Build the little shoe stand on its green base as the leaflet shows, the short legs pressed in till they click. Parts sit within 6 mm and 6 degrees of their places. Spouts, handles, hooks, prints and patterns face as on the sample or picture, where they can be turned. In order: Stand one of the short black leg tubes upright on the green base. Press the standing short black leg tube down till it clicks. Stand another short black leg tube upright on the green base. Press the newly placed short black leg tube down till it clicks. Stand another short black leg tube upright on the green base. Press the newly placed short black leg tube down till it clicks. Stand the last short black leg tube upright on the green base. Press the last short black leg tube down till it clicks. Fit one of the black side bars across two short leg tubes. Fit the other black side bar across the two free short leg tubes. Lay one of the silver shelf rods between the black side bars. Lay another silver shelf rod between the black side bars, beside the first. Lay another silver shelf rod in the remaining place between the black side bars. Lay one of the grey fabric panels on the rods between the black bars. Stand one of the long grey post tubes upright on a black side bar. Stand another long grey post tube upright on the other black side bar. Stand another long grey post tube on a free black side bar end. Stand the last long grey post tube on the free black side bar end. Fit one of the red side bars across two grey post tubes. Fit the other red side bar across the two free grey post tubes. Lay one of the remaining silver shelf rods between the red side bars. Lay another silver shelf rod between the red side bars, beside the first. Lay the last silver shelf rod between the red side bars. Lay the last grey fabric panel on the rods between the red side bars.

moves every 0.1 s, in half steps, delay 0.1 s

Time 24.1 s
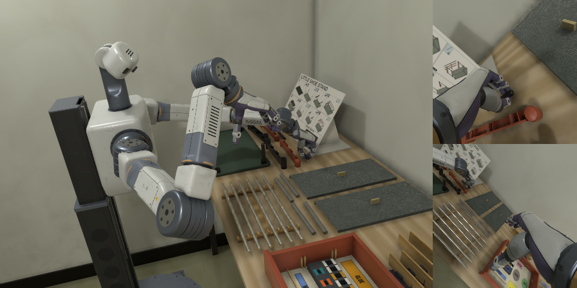C525 R514598470505600504587494549096t515488623i521606624m504606625r487607622l472604602e470612404 L577687600499600506402500479010t515466624i524440626m507440625r490460560l479460555e475635621

L468426512469514506500
L442420513459520507500r500499497l500499498
L416420512452524510500
L395426511447526510500
L382436507447526512500r500499499l500499499
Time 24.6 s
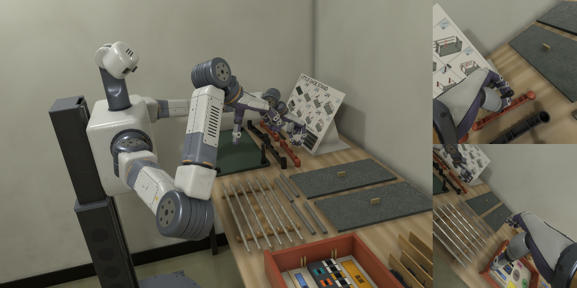C525 R514598470505600504587494549096t515488623i521606624m504606625r487607622l472604602e470612404 L561668602491596473401490497010t515466624i524440626m507440625r490459557l478459552e463633640

L374448505447526512500
L369456499447526512500e411526567
L369464495446526514500e411524559
L368472491448526515500
L367480486448526515500
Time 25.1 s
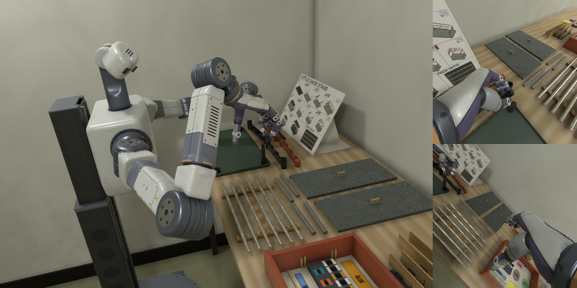C525 R513598470505600504587494549096t515488623i521606624m504606625r487607622l472604602e470612404 L532657600476578442403486521010t515466624i524440626m507440625r490458556l478458551e446638654

L364486481448526515500
L366492475448524515500
L367502470448524517500
L372512467446524516500e414532510
L385524466448524517500
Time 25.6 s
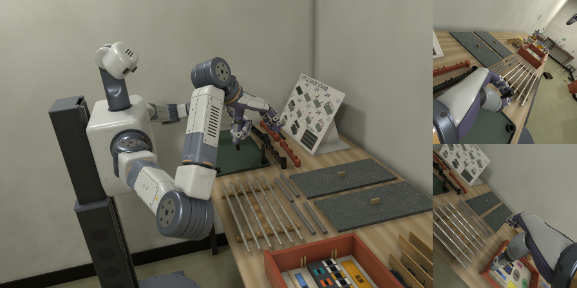C525 R513598470505600504587494549096t515488623i521606624m504606625r487607622l472604602e470612404 L499654593455544422411490545010t515466624i524440626m507440625r490458556l478458551e423646661

L405534468452522516500
L431544473461518514500
L459550483468514510500
L480542490479508507500
hold
